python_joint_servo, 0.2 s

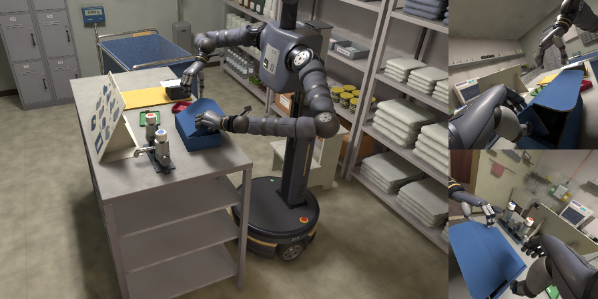R joints 70 46 -70 129 50 -68 59, 472 -52 1030, 7 23 -97, 88 44 17, 63, tips 15 8 124, 21 86 125, 4 85 125, -12 86 122, -27 88 109. L joints 36 67 -56 113 129 -18 -50, 491 149 961, 17 -61 -77, -61 55 -57, 30, tips 15 -24 124, 21 -70 125, 4 -69 125, -13 -64 122, -28 -66 109. Torso joints 708. Base. Camera 942 1463 1748, -32 -77 -55, -93 37 2
right.servo_j([1.221, 0.802, -1.217, 2.254, 0.870, -1.181, 1.026])
right.gripper.move(0.063)
right.move_thumb(0.015, 0.008, 0.124)
right.move_index(0.021, 0.086, 0.125)
right.move_middle(0.004, 0.085, 0.125)
right.move_ring(-0.012, 0.086, 0.122)
right.move_little(-0.027, 0.088, 0.109)
left.servo_j([0.635, 1.170, -0.979, 1.967, 2.257, -0.320, -0.870])
left.gripper.move(0.030)
left.move_thumb(0.015, -0.024, 0.124)
left.move_index(0.021, -0.070, 0.125)
left.move_middle(0.004, -0.069, 0.125)
left.move_ring(-0.013, -0.064, 0.122)
left.move_little(-0.028, -0.066, 0.109)
torso.move(0.708)
base.move(0.000, 0.000, 0.000)

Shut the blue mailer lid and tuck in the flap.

right.servo_j([1.304, 0.574, -1.265, 2.192, 0.873, -1.435, 1.165])
right.move_thumb(0.015, 0.007, 0.124)
right.move_middle(0.004, 0.086, 0.125)
left.servo_j([0.633, 1.168, -0.980, 1.967, 2.257, -0.319, -0.871])
left.gripper.move(0.029)
left.move_thumb(0.015, -0.024, 0.125)
left.move_index(0.021, -0.069, 0.125)
left.move_ring(-0.013, -0.065, 0.122)
left.move_little(-0.028, -0.067, 0.109)
